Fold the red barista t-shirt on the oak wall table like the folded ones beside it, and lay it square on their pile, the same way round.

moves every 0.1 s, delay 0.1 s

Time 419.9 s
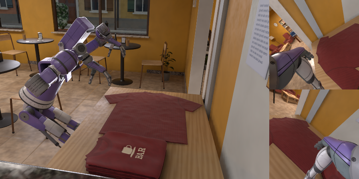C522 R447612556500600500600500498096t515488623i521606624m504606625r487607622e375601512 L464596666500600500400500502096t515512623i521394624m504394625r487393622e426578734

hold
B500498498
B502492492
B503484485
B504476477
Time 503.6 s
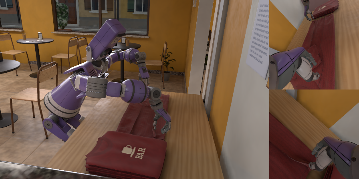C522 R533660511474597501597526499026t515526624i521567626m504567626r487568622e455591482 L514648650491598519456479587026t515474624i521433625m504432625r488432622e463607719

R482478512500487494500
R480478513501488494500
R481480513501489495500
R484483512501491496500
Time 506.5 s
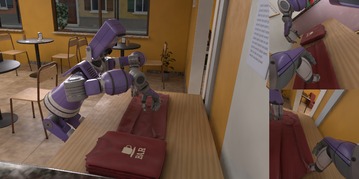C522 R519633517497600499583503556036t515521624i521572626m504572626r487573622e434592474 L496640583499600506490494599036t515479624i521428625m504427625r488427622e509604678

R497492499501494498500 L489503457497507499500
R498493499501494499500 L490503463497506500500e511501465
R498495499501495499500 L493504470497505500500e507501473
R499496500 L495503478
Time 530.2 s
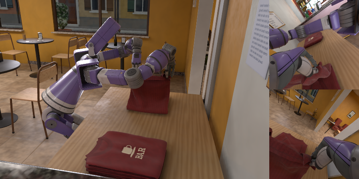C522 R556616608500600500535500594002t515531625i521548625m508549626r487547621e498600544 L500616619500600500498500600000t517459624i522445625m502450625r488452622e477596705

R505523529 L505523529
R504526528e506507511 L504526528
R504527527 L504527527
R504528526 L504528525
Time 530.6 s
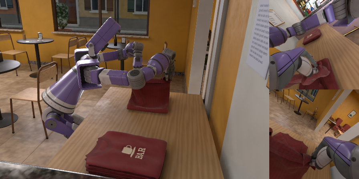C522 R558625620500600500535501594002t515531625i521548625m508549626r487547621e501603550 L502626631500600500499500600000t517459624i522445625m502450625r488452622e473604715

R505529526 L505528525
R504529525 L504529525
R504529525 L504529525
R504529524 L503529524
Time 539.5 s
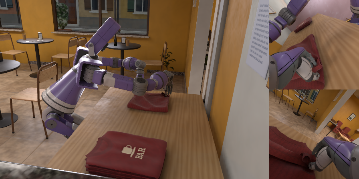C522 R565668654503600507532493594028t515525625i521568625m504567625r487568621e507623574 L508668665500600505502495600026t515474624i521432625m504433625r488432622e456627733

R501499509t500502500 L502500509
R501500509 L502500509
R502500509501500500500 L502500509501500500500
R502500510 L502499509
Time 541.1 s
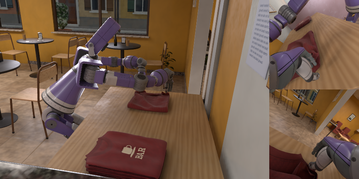C522 R568668670502600508533492594026t515526625i521568625m504567625r487568621e508622591 L511667680500600507502493600026t515474624i521433625m504433625r488432622e452626737

R501494505500503499500 L500494505500497500500
R501490504500504500500e501491500 L500489503500496500500
R501487503500504500500 L500487503500496500500
R501485502500505500500 L500486502500495500500
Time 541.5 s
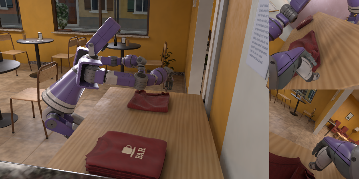C522 R568665672503600508537491593026t515526625i521568625m504567625r487568621e508621592 L511664682500600507497493600026t515474624i521433625m504433625r488432622e451625738

R501487500500506501500 L500486501499494500500
R501486498499508501500 L500485499499492500500e496491505
R501485496498509501500 L499485498499491500500
R500483495498509501500 L499484496499491500500
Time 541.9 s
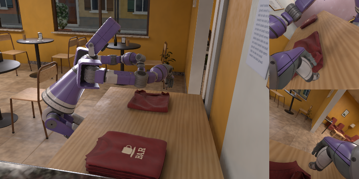C522 R569659671503600507546493589026t515526625i521568625m504567625r487568621e509617591 L511658682499600506487494599026t515474624i521433625m504433625r488432622e450622740

R499483494498509501500 L499483495499491499500
R499482491498510501500 L499482494498490499500
R499482490498509501500 L499483493498491500500
R499488494499506500500 L499488495499494500500
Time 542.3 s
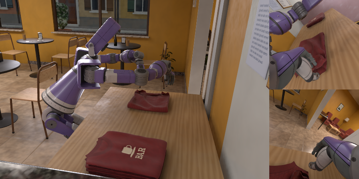C522 R568651668502600504558496582026t515526625i521568625m504567625r487568621e510612588 L511651680499600504474496596026t515474624i521433625m504433625r488432622e449619741

hold
hold
hold
R500500500
R499500498 L501500498500501500500
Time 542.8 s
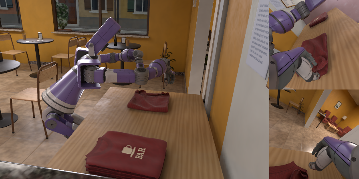C522 R568649667503600503560496580026t515526625i521568625m504567625r487568621e510610586 L511649679499600503471497596026t515474624i521433625m504433625r488432622e448618742

R496501492501497500500 L503501490502503500500
R492501485503495499500e500502475 L506501481503505501500
R490502481504494498500 L507502476504506501500
R489503481504494498500 L507502477504506501500
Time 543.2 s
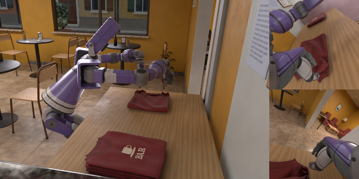C522 R566650663504600506557493582026t515526625i521568625m504567625r487568621e510611581 L512649674498600506475494597026t515474624i521433625m504433625r488432622e452618739

R489504483503494499500 L506503478504506501500
R490504483503494499500 L506504479504506501500
R490505483504494498500 L506505479504506501500
R490505483504494498500 L506506480504506500500e516495484
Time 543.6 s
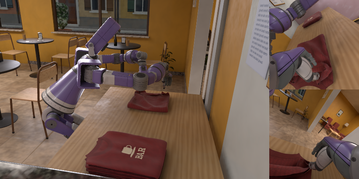C522 R561651656506599511549488586026t515526625i521568625m504567625r487568621e508614569 L514651665498599512484488598026t515474624i521433625m504433625r488432622e460617732

R491506485503494499500 L505506481504506500500
R491507485503494499500 L505507482504505501500
R490511484503494499500 L505511482504505501500
R490514483504494499500 L505514481503505500500
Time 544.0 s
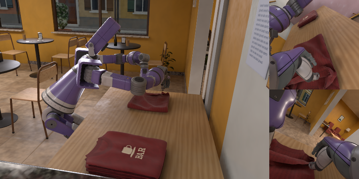C522 R557654650508598516541482589026t515526625i521568625m504567625r487568621e505617560 L516654658498598518492482598026t515474624i521433625m504433625r488432622e467616724

R490518485503495499500 L505517482503506500500
R491520486503495499500 L504519484503505500500
R495518491503496499500 L503518490503504500500
R498516495503497499500 L502515495502503500500
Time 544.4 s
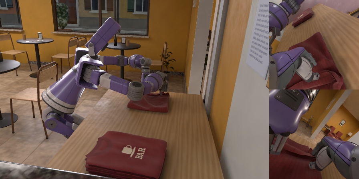C522 R553661644508597521534477591026t515526625i521568625m504567625r487568621e501622552 L518661651499597523500477597026t515474624i521433625m504433625r488432622e472618717

R499514500 L501513499502502500500
R500512502501499500500e500503501 L500512502
R500508503 L500509504
R501504505501500500500 L501504506501500500500
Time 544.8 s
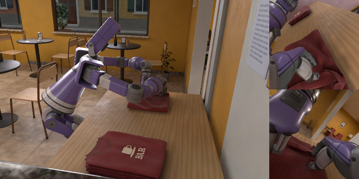C522 R553667644508597524531475591026t515526625i521568625m504567625r487568621e499626550 L518666650500597525502475597026t515474624i521433625m504433625r488432622e472620715

R501501508 L501501508
R501501511 L502500510
R502500513 L502500513
R503500514 L502500514
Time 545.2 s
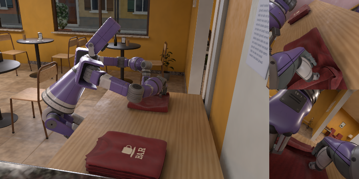C522 R553667648508597525532474591026t515526625i521568625m504567625r487568621e500626553 L519667654500597526502474597026t515474624i521433625m504433625r488432622e472621716

R502500513 L502500513e495496508
R502499512 L502499512
R502498511 L502498511
R502497511 L500498511
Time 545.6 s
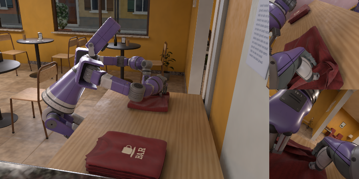C522 R555667653508597525532474591026t515526625i521568625m504567625r487568621e502626557 L520667659500597526502474597026t515474624i521433625m504433625r488432622e470620719

R502497510 L500497510
R501496510 L500496510
R501495510 L501494510
R502494509 L501494510
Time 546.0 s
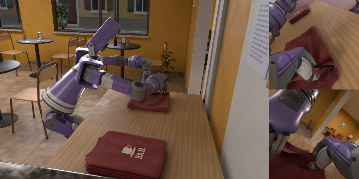C522 R555665657508597525532474591026t515526625i521568625m504567625r487568621e504626561 L520665664500597526502474597026t515474624i521433625m504433625r488432622e469619721

R502494509 L501494509
R501495509 L500495509
R502496510 L501496510
R502498511 L501499511
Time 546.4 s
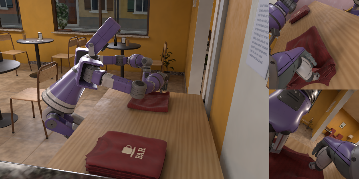C522 R556663661508597525532474591026t515526625i521568625m504567625r487568621e505625565 L521663668500597526502474597026t515474624i521433625m504433625r488432622e468618723

R501501511 L501501511
R502502511 L500502512
R502503512 L501502512
R502503512 L501503513
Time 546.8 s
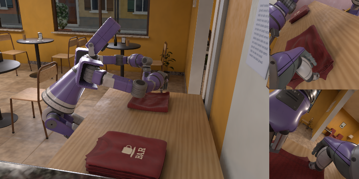C522 R557663666508597525532474591026t515526625i521568625m504567625r487568621e506625569 L521663672500597526502474597026t515474624i521433625m504433625r488432622e466618725

R502505513 L501505513
R502507512 L501507512
R501507512e501500511 L501507511
R502506510 L501506510
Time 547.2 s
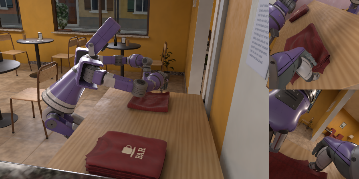C522 R558666671508597524532474591026t515526625i521568625m504567625r487568621e507626574 L522665677500597526502474597026t515474624i521433625m504433625r488432622e464619727

R502501509499502500500 L500501509499498500500
R503497507498504500500 L499496508498496499500
R503491506498505501500 L498491507497495499500
R504488504497506501500 L498489506497494500500
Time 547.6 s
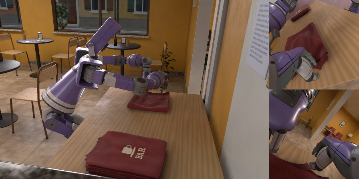C522 R559666674509597523535476591026t515526625i521568625m504567625r487568621e508625579 L522665681500597524498476597026t515474624i521433625m504433625r488432622e463620729

R505486503497507501500 L497486504497493500500
R506485502497508501500 L496486503497492500500e490494510
R506485499496510502500 L493485501496489499500e487493513
R508483497495512503500 L492483499495487499500
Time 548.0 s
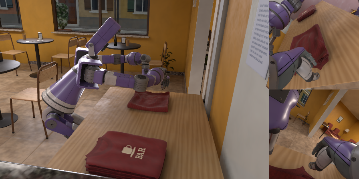C522 R561660675509598517545480587026t515526625i521568625m504567625r487568621e509620581 L520660682498598519488480597026t515474624i521433625m504433625r488432622e460619732

R509482495495513503500 L489482497494487498500
R510481493495513503500 L488481496494487498500
R511479490495513503500 L486480495494486498500
R512480489495512503500 L486481494494487499500
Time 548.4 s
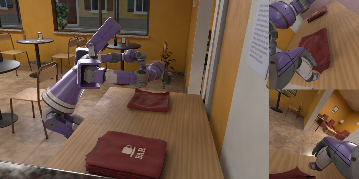C522 R565652672506599509561489578026t515526625i521568625m504567625r487568621e510613584 L516652681497599511469489594026t515474624i521433625m504433625r488432622e453617738

R508486493497508502500 L490487495
R503495498 L496495498499497500500
hold
hold
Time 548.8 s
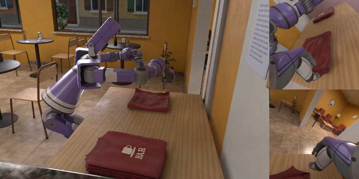C522 R568648669504600505568493573026t515526625i521568625m504567625r487568621e510609586 L512648679497600507459493591026t515474624i521433625m504433625r488432622e449616742

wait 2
R500501499500501500500t500494500i500505500m500506500r500506500 L500500500500499500500t500506500i500493500m500494500r500494500
R500501499500503500500t500491500i500508500m500509500r500509500 L500500499499498500500t500509500i500491500m500491500r500491500
R500500497499505501500e500494499 L499500498499495499500i500492500
R501500497499508501500 L499501497499492498500
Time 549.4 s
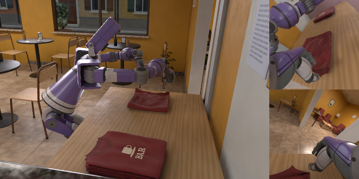C522 R568648669505600505570493571036t515521625i521572625m504573625r487573621e510609586 L512648679497600506458493590036t515479624i521427625m504427625r488427622e449616742

R501500495499512502500 L498501496498489498500
R501501494499514503500 L498501496498487498500
R501501493499516503500 L497502495497485498500
R501502493498516502500 L497502495497484497500e489499506
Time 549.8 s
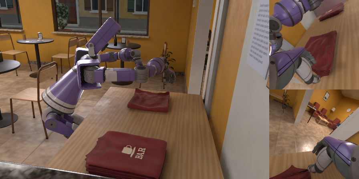C522 R568648667502600503580496560044t515517625i521576625m504576625r487577621e510607586 L512648678499600504445496583044t515483624i521424625m504424625r488423622e446616744

R501502493498517502500 L497503494497484497500e491498505
R501502493498517503500 L497503494498484497500
R501504492499517503500 L497504494497484498500
R501503493499516503500 L497504494497484497500
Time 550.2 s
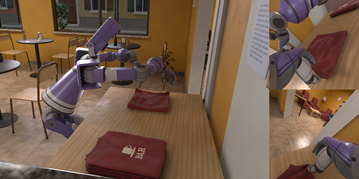C522 R568649664499600501592501539044t515517625i521576625m504576625r487577621e510605587 L510649675502600500427502569044t515483624i521424625m504424625r488423622e443616746

R500504493498517503500 L497505495497484497500
R501504493498517503500 L497505494498484498500
R501506493499517503500e499497509 L498506494498484498500
R501508493499517503500 L498509493498484497500
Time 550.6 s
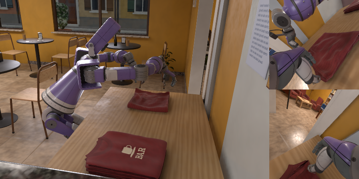C522 R568651661495600500599505516044t515517625i521576625m504576625r487577621e510605590 L509651673506600497414507550044t515483624i521424625m504424625r488423622e441618746

R500511493499516502500 L497512494499485497500
R500515493499515502500 L497514495499485497500
R500514495500513502500 L498513495499488498500
R501512496500510501500 L499511496499490498500
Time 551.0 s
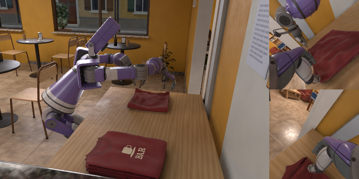C522 R568655658491600501599509493044t515517625i521576625m504576625r487577621e509606593 L508655671511599497405512530044t515483624i521424625m504424625r488423622e443621745

R500509497500507501500 L499508497500493499500
R500506498500504501500 L499505498500496499500
R500502499500502500500
L500501500
